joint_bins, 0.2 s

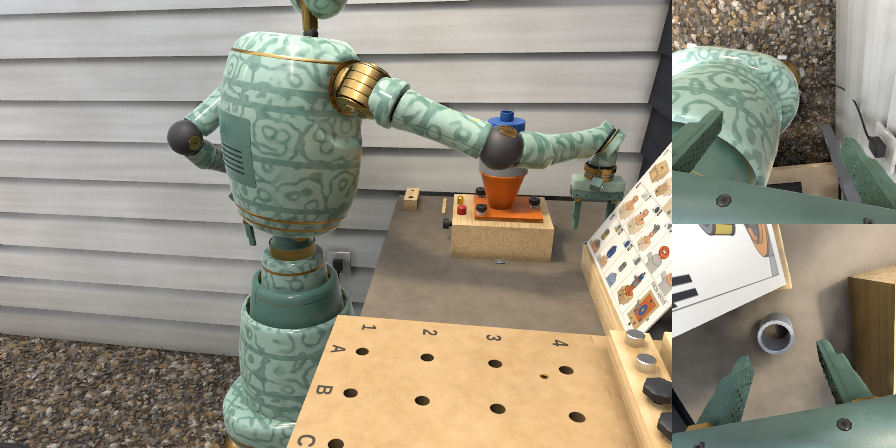R joints 62 53 -46 56 100 -106 -17, 542 -527 808, 1 2 -100, -70 71 1, 60. L joints -57 -9 15 128 39 -71 110, 44 266 638, 6 -10 -99, 91 40 1, 110. Torso joints 273. Base. Camera -682 -1313 1395, 49 78 -39, 84 -55 -4

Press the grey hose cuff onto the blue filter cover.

126 121 129 112 119 139 114 140 128 128 128 128 128 128 128 255 128 128 128 128
